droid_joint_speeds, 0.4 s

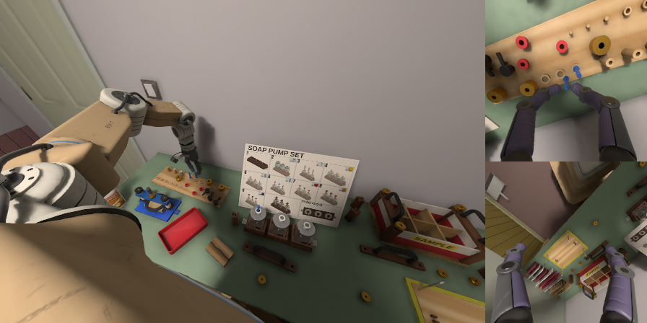R joints 158 46 -124 129 -78 44 104, 282 -314 356, 0 0 -100, 50 87 0, 126, tips 0 -74 146, 0 74 147. L joints 92 57 -123 58 -61 16 4, 386 575 56, 0 0 -100, 2 100 0, 16, tips 0 17 146, 0 -16 147. Torso joints 465. Base. Head 38 42. Camera 90 52 622, 59 45 -67, 61 -79 0

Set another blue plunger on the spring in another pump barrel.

[0.00, 0.00, 0.00, 0.00, 0.00, 0.00, 0.00, 0.00, 0.000, 0.000, 0.000, 0.000, 0.000, 0.000, -0.04, -0.02, 0.00, -0.03, 0.04, 0.01, 0.00, 0.87, 0.000, 0.000, 0.000, 0.000, 0.000, 0.000, 0.000, 0.000, 0.000, 0.000, 0.00, 0.00]
